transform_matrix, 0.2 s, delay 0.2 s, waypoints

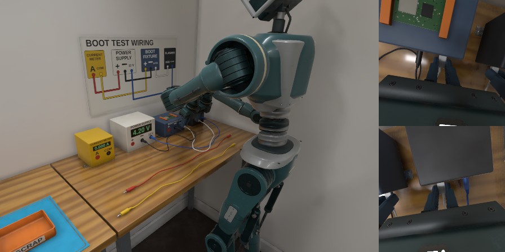R 498 -199 871, 35 -1 -94, 1 -100 1, 16. L 498 -72 870, 38 1 -93, 0 -100 -1, 16. Base. Camera -293 815 1359, 60 -70 -39, -75 -66 4
right matrix: 0.937 0.006 0.348 0.498 0.011 -1.000 -0.012 -0.199 0.348 0.015 -0.937 0.871; gripper: 0.016
left matrix: 0.926 -0.003 0.377 0.498 -0.007 -1.000 0.009 -0.072 0.377 -0.011 -0.926 0.870; gripper: 0.016
base: 0.000 0.000 0.000

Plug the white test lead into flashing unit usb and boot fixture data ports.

right matrix: 0.933 0.006 0.360 0.501 0.011 -1.000 -0.012 -0.199 0.360 0.015 -0.933 0.871; gripper: 0.000
left matrix: 0.923 -0.003 0.385 0.502 -0.007 -1.000 0.009 -0.072 0.385 -0.011 -0.923 0.871; gripper: 0.000
